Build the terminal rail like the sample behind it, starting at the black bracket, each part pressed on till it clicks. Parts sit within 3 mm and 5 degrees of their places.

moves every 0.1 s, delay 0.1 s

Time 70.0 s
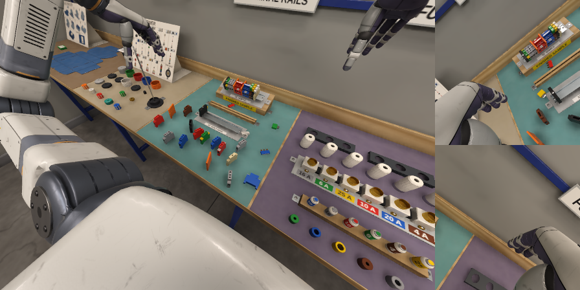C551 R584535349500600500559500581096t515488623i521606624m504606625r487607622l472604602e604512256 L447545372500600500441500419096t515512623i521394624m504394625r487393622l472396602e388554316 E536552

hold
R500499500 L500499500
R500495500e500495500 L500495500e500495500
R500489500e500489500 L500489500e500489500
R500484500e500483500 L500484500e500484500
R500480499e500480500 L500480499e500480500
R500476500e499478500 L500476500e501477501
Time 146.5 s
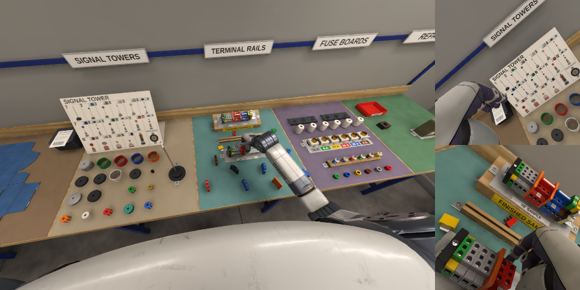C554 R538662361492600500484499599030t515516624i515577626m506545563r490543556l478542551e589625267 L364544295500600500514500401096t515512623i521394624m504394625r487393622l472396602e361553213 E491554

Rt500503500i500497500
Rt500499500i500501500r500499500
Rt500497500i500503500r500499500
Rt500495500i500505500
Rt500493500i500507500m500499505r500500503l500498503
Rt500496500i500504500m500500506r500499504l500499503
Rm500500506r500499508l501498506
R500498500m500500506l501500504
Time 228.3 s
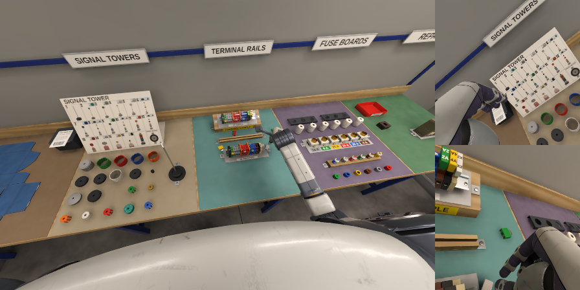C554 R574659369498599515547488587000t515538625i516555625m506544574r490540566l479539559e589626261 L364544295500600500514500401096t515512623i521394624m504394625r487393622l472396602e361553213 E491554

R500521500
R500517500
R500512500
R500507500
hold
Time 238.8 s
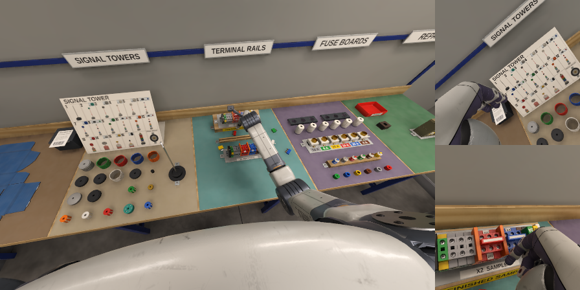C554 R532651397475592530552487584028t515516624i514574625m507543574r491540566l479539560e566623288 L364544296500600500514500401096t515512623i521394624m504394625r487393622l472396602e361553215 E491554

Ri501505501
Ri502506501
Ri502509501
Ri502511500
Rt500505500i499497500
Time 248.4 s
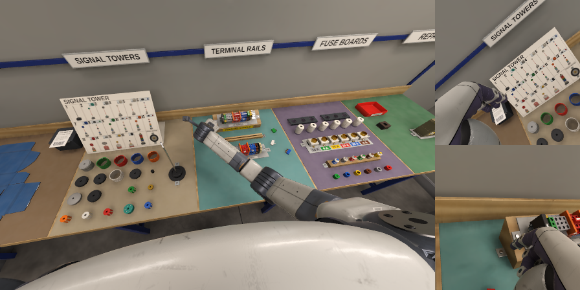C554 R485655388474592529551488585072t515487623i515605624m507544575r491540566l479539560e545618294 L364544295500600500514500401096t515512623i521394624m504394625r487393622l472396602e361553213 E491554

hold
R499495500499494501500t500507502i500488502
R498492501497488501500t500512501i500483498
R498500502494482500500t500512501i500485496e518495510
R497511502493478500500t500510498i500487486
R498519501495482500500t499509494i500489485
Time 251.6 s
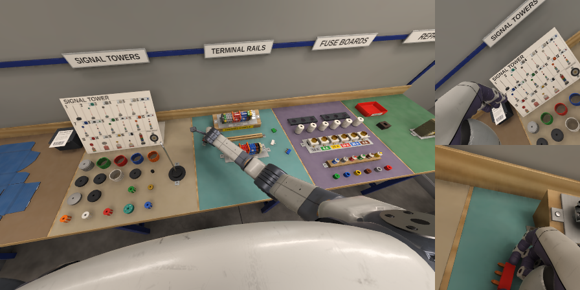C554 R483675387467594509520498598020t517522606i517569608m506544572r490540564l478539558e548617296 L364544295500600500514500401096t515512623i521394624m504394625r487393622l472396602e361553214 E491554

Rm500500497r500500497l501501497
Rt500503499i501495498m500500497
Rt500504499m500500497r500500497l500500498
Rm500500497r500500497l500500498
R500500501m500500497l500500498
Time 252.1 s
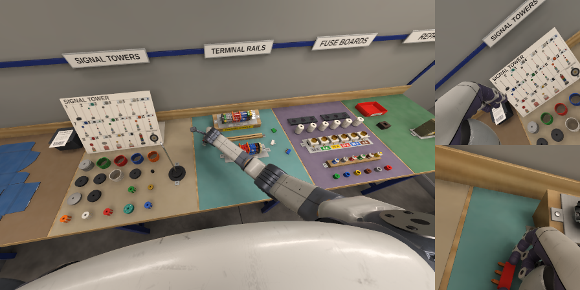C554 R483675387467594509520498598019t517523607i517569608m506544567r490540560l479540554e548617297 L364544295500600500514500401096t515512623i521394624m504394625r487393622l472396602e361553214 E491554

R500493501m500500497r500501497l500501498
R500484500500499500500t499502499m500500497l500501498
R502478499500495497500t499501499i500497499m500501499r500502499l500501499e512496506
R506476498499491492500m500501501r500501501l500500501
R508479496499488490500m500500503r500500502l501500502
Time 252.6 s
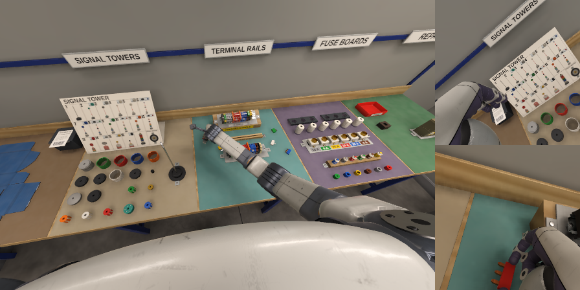C554 R484667387472596506513497599020t517523607i517569608m506544564r490542557l478541552e552615299 L364544295500600500514500401096t515512623i521394624m504394625r487393622l472396602e361553214 E491554

R510484495499486489500r500500502
R511487494499485488500
R512488495500486488500
R513490494501486488500m500500501r500500501l500499501
R514490493501485488500
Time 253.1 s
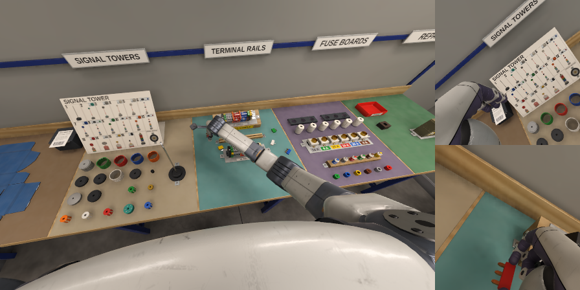C554 R492660383494600502484497599019t517522607i517569608m506544567r490542560l479540554e561612302 L364544295500600500514500401096t515512623i521394624m504394625r487393622l472396602e361553213 E491554

R514491493502485489500
R515492493503486489500
R515493492503486489500
R515493492503486489500
R515493493504486489500
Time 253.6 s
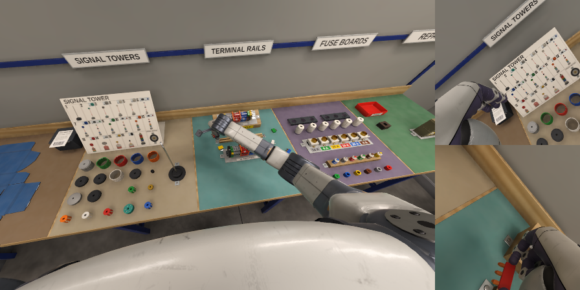C554 R500656379512599507461498592019t517522607i517569608m506544568r490542560l479540554e571609304 L364544295500600500514500401096t515512623i521394624m504394625r487393622l472396602e361553213 E491554

R515494492505486489500
R516495492506486490500e523492501
R516496492506486490500
R516495492506486491500
R515496492507486491500
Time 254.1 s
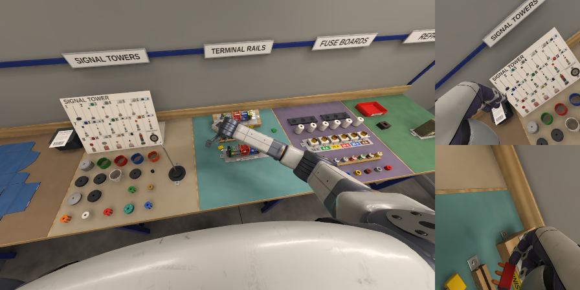C554 R509652376527594523438498578019t517522607i517569608m506544568r490542560l479540554e582606303 L364544295500600500514500401096t515512623i521394624m504394625r487393622l472396602e361553213 E491554

R516497492508485491500
R516497491508485492500
R516497491508486492500
R516497492509486492500
R516498492509486493500
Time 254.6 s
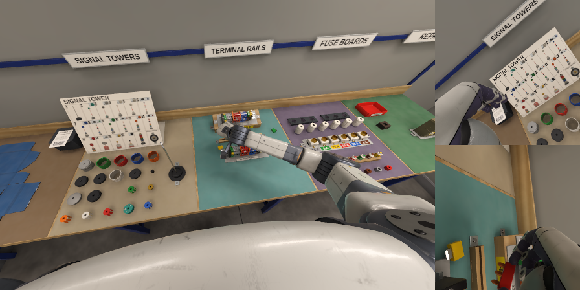C554 R518650372532582548417499556019t517522607i517569608m506544568r490542560l479540555e595602299 L364544295500600500514500401096t515512623i521394624m504394625r487393622l472396602e361553213 E491554

R516498492510486494500
R516499492510486495500
R516499492510486495500
R516499492511486495500
R515500492511486496500
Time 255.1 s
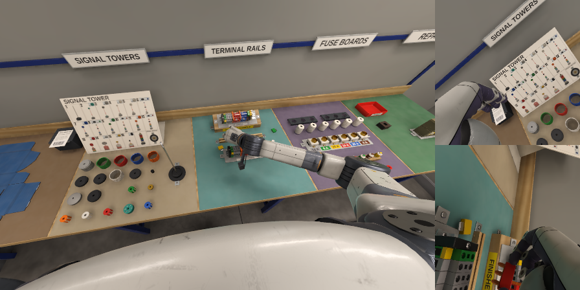C554 R526649368524568570405499533019t517522607i517569608m506544568r490542560l479540555e608597292 L364544295500600500514500401096t515512623i521394624m504394625r487393622l472396602e361553213 E491554

R515500492511485497500
R515500493511485497500
R515501493512486498500
R514501493512486499500
R513502494512486499500
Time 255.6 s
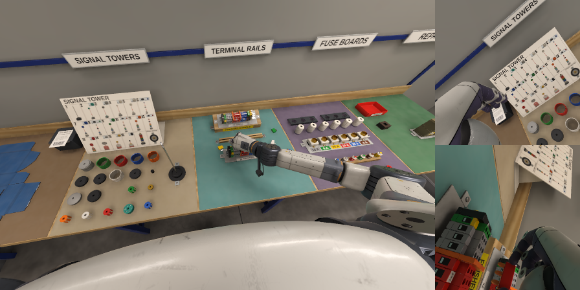C554 R533648365507552585400499509019t517522607i517569608m506544568r490542560l479540555e619594281 L364544295500600500514500401096t515512623i521394624m504394625r487393622l472396602e361553213 E491554

R512503495512486500500
R509504495511486500500
R508506495510487500500
R506511497507491500500
R504515498
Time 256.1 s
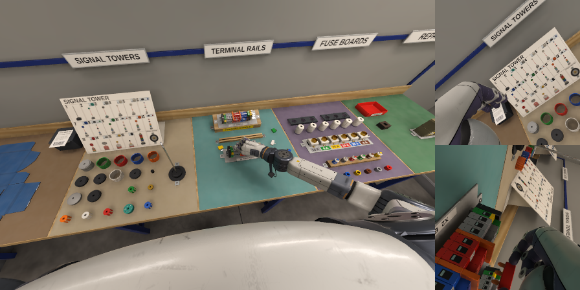C554 R537652363486535593401500485019t517522607i517569608m506544568r490542560l479540555e618603266 L364544295500600500514500401096t515512623i521394624m504394625r487393622l472396602e361553214 E491554

R501510500501499501500
hold
hold
hold
R500501499
R499503499499501500500
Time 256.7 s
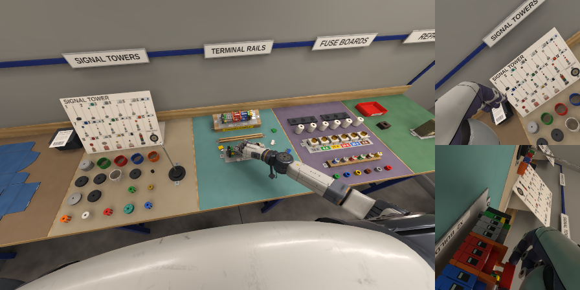C554 R537654362485535593401499484019t517522607i517569608m506544568r490542560l479540555e616607263 L364544295500600500514500401096t515512623i521394624m504394625r487393622l472396602e361553213 E491554

R499505499
R500505500
hold
hold
hold
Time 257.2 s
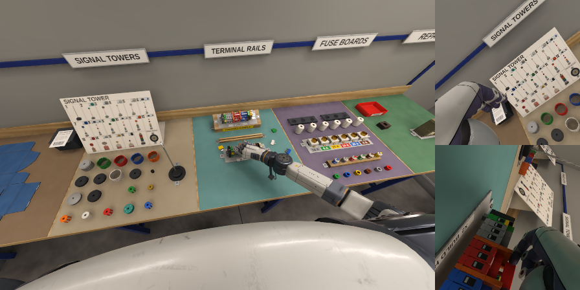C554 R537655362486535592401499485019t516523606i517570608m506544568r490542560l479540555e616607263 L364544295500600500514500401096t515512623i521394624m504394625r487393622l472396602e361553214 E491554

Rt501500500i500497500
Ri500499500
Rt500499500i500501500
Rt500497500i500503499
Rt498495500i500505499
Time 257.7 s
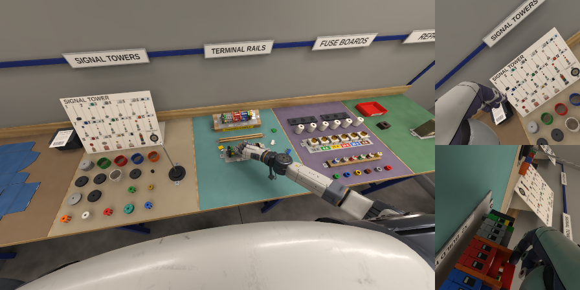C554 R537655362486535592401499485023t516521606i517572607m506544568r490542560l479540555e616607263 L364544295500600500514500401096t515512623i521394624m504394625r487393622l472396602e361553213 E491554

Rt498487509i498516511m500500503r500500502l500500502
Rt498484516i498517517m500500505l500499503
Rt500488514i499512513m500500505r499500503
Rl501499502
Rt501500502m500500502r500500502l500500502
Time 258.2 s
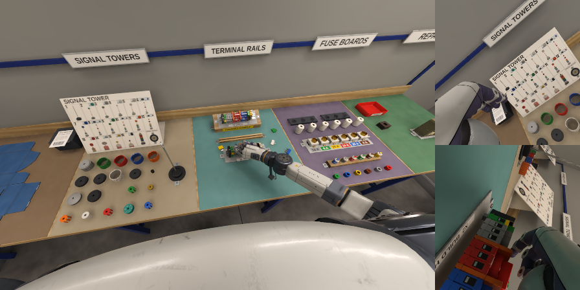C554 R537655362486535592401499485048t515504623i515590624m506544573r490541563l479539558e616607263 L364544295500600500514500401096t515512623i521394624m504394625r487393622l472396602e361553213 E491554

Rt500500501r500500502l500500502
hold
R499498500r500499501
R499491501498501500500r500499501
R499484502496504500500
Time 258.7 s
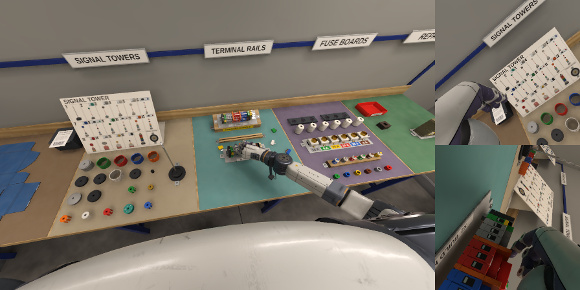C554 R537654363486536592401499486048t515504624i515590624m506544574r490541566l478539560e617606264 L364544295500600500514500401096t515512623i521394624m504394625r487393622l472396602e361553214 E491554

R499483503491510501500
R499488504485516501500e512464538
R501491506481521501500e505469538
R500494506478523502500e497480532
R499494506478524505500e492489526
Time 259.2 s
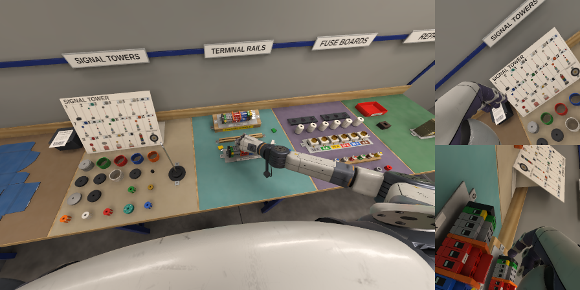C554 R538648365511560579401497517048t515504624i515590624m506544574r490540566l478539560e621591281 L364544295500600500514500401096t515512623i521394624m504394625r487393622l472396602e361553213 E491554

R499495506478524507500
R499496506479524509500
R499496508480524511500
R499497508481524513500
R499498508483524514500
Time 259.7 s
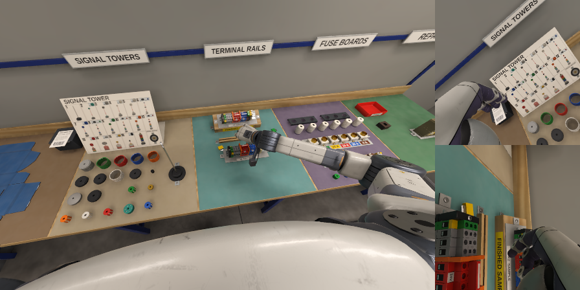C554 R538647367525588542420495559048t515504624i515590624m506544574r490540566l478539560e615591291 L364544295500600500514500401096t515512623i521394624m504394625r487393622l472396602e361553213 E491554

R500498508485524516500
R500499508486523517500
R500500508487523518500
R500501507489523520500
R501502506492523520500
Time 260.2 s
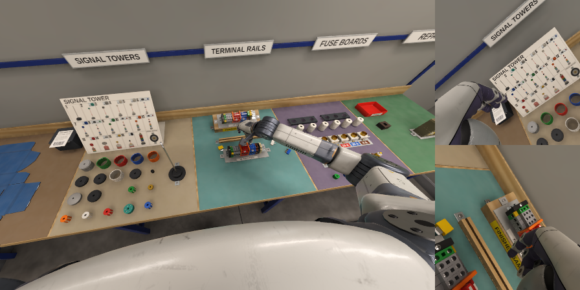C554 R537647370504599510455493589048t515504624i515590624m506544574r490540566l478539560e611595292 L364544295500600500514500401096t515512623i521394624m504394625r487393622l472396602e361553213 E491554

R500503505494522520500
R500504504496518516500e500508492
R501506503498513512500
R501507502499508507500
R500508500
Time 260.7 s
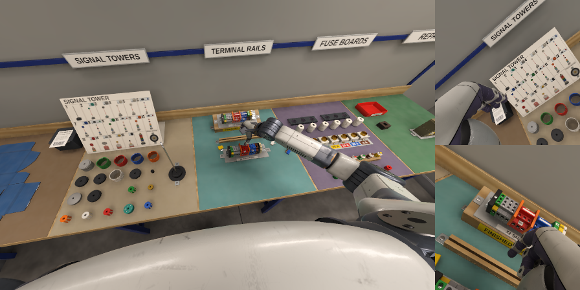C554 R536650371480598505484492598048t515504624i515590624m506544574r490540566l478539560e610599288 L364544295500600500514500401096t515512623i521394624m504394625r487393622l472396602e361553213 E491554

R499508500t498501500
R500513499
R500515500t498502500
R500518500
R500519500
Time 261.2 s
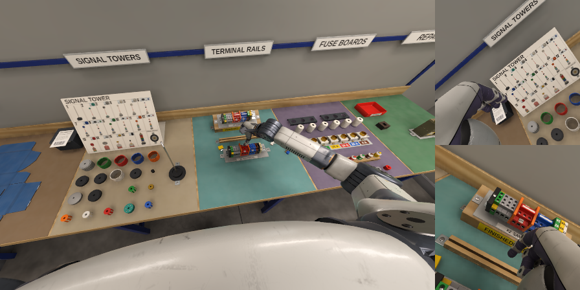C554 R536651373480598505485492599048t513503623i515590624m506544574r490540566l478539560e610600290 L364544296500600500514500401096t515512623i521394624m504394625r487393622l472396602e361553215 E491554

R501519500
hold
Rt500502500
Rt501502499i500499499
R501513500t502506495i500490487
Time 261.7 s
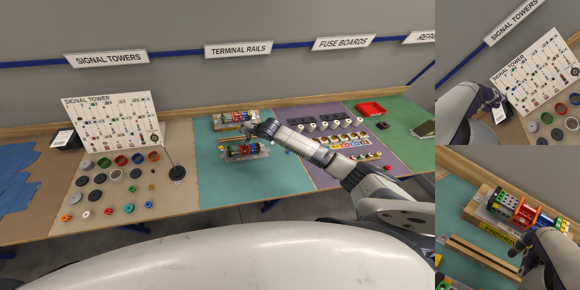C554 R536651373480598503485494599047t514504623i515588623m506544574r490540566l478539560e609599290 L364544296500600500514500401096t515512623i521394624m504394625r487393622l472396602e361553215 E491554

R501504500t503511487i501488484
R505495501503502501500t502512485
R512485500503506502500t500504492
R528485495501512502500i500501500
R545490492500517503500t500506498i501494498m500500499r500500499l501500499
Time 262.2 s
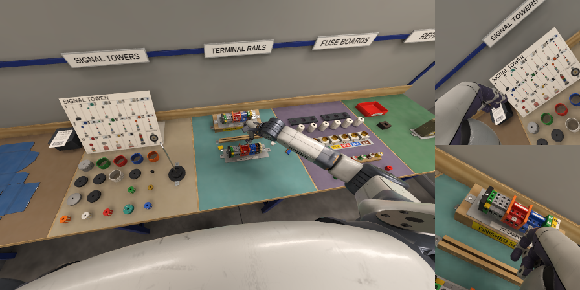C554 R542647370479598506494493600031t516514609i516577608m506544574r490540566l478539560e614598284 L364544295500600500514500401096t515512623i521394624m504394625r487393622l472396602e361553213 E491554

R557495492499519504500t500501499i500501500m500499500r500500501l501500500
R562500493499520504500t501507497i501494497m500500499r500500499l500500499e529478474
R562504494499520504500t500499498i499503500m500500501r500500501l500500501
R561506493499519504500t500498499
R562509491500519504500t500497500
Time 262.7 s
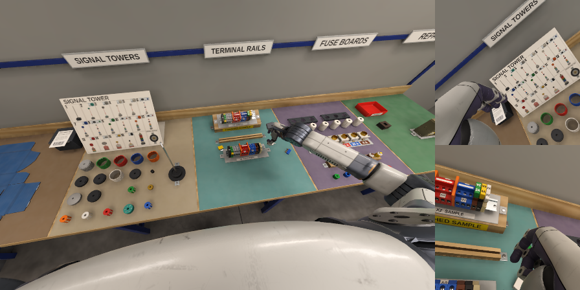C554 R577648366475596514534495594028t516517607i516577607m506544574r490540566l479539560e628587271 L364544295500600500514500401096t515512623i521394624m504394625r487393622l472396602e361553213 E491554

R561512491500520503500
R558517493500520503500
R552522494501519504500
R537525495501515503500e501503492
R520525497500509501500
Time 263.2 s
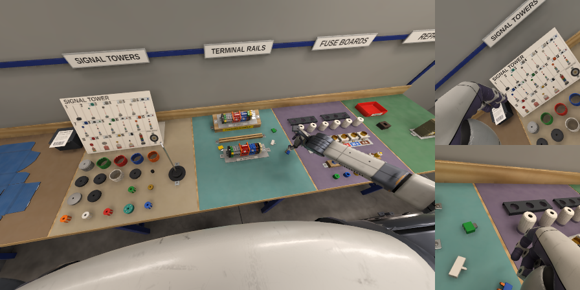C554 R603658363474594523562497578029t516517607i516577607m506544575r490540566l479539560e632582262 L364544295500600500514500401096t515512623i521394624m504394625r487393622l472396602e361553213 E491554

R507518499500504500500
R501508499500502500500
R500502500
hold
hold
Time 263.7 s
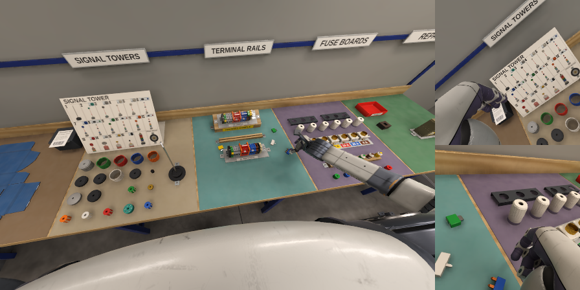C554 R604661363475594524564498577029t516517607i516577607m506544575r490540566l479539560e631585262 L364544295500600500514500401096t515512623i521394624m504394625r487393622l472396602e361553214 E491554

hold
hold
Re496510494
Re491522488
R500500500e487528485
Re484530485
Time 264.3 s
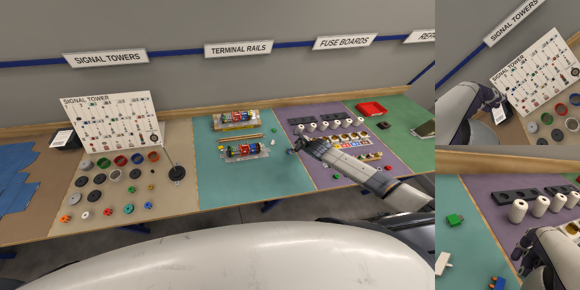C554 R604661363475594524564498577029t516517607i516577607m506544575r490540566l479539560e628593258 L364544295500600500514500401096t515512623i521394624m504394625r487393622l472396602e361553214 E491554

Re481531485
Re478531486
R500500500e475532488
Re471532489
R500500500e468531492
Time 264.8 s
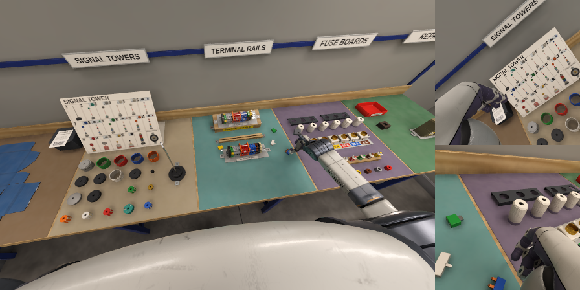C554 R604661363475594524564498577029t516517607i516577607m506544575r490540566l479539560e616609251 L364544295500600500514500401096t515512623i521394624m504394625r487393622l472396602e361553214 E491554

Re466530494
Re463529497
Re467523499
hold
hold
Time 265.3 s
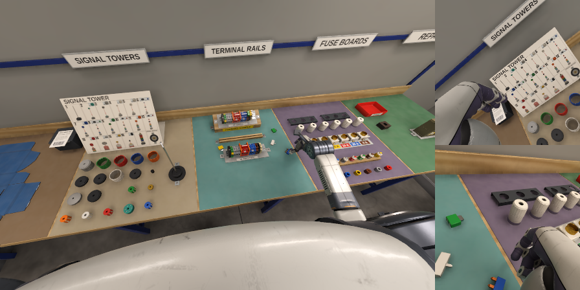C554 R604661363475594524564498577029t516517607i516577607m506544575r490540566l479539560e600622249 L364544295500600500514500401096t515512623i521394624m504394625r487393622l472396602e361553213 E491554

hold
hold
hold
R500514500
R500528500
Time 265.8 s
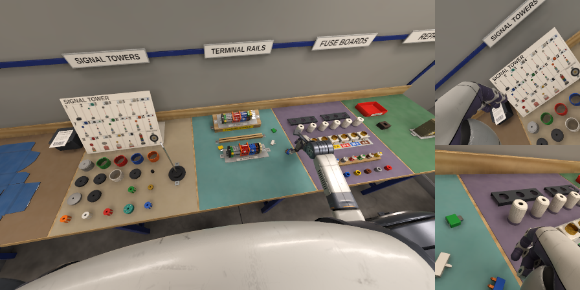C554 R604663363475594524564498577029t516517607i516577607m506544575r490540566l479539560e600622249 L364544295500600500514500401096t515512623i521394624m504394625r487393622l472396602e361553213 E491554

R499529500
R500522500
R500517500
R500513500
R500507500
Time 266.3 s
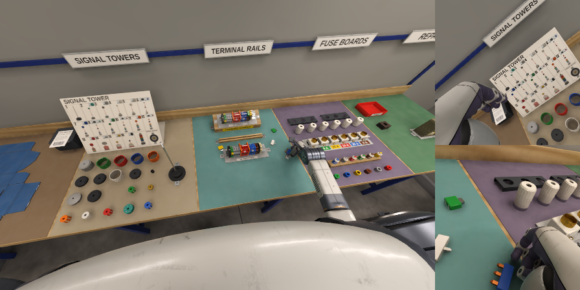C554 R604675363475594524564498577029t516517607i516577607m506544575r490540566l479539560e596624250 L364544295500600500514500401096t515512623i521394624m504394625r487393622l472396602e361553213 E491554

hold
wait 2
Rt500505500i500495500
hold
Rt500505500i500495500
Rt500503500i500495500
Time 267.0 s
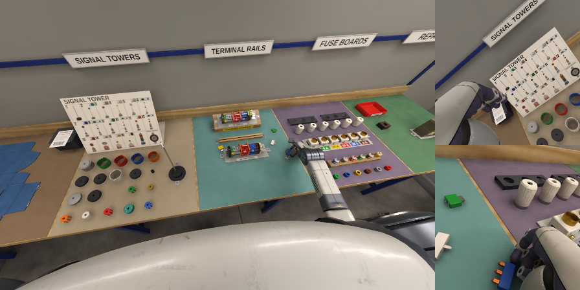C554 R604675363475594524564498577023t517520606i517573607m506544575r490540566l479539560e597624250 L364544295500600500514500401096t515512623i521394624m504394625r487393622l472396602e361553214 E491554

Ri500495500
Rt500501500i501495500
Rt499500500i500499500m500500499r500500499l500500499
Rt499502499i500498498m500500497r500500497l501500497
Rt499503499i500497498
Rt500505499i501495499m500500497r500500497l501501497
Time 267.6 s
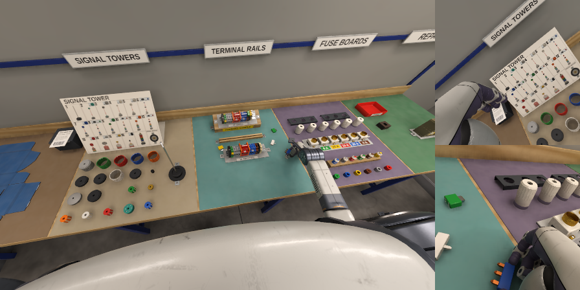C554 R604675363475594524564498577020t517522606i517569607m506544572r490540564l479539558e596624250 L364544295500600500514500401096t515512623i521394624m504394625r487393622l472396602e361553214 E491554

R501496500m500500497r500500497l501500497
R500488500m500500497r500500497l501500497
R499480500499497498500t500503499m500500497r500500497l500500498
R496477500496491495500t500501499i500497499m500500497r500500497l500501498
R493479500495486493500r500501499l500501499
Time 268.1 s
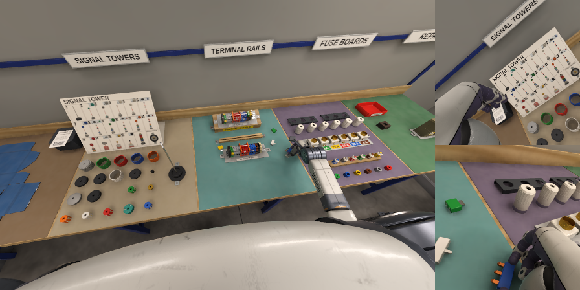C554 R603668363477595520559497580019t517523607i517569608m506544567r490540560l479540554e600622250 L364544295500600500514500401096t515512623i521394624m504394625r487393622l472396602e361553213 E491554

R492483501494485492500l500501500
R491487501494484491500m500500501
R490488501495483491500
R489490501496484491500
R488490500497484490500
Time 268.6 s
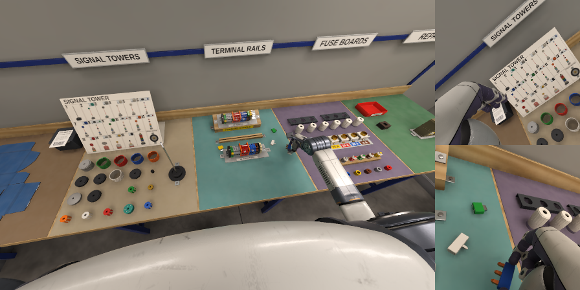C554 R599662363488599507536498593019t517522606i517569608m506544567r490541560l479541554e609615255 L364544295500600500514500401096t515512623i521394624m504394625r487393622l472396602e361553213 E491554

R488491500497484490500
R488492500498484490500
R487493501498484490500
R487493500499484490500
R487493500500484490500
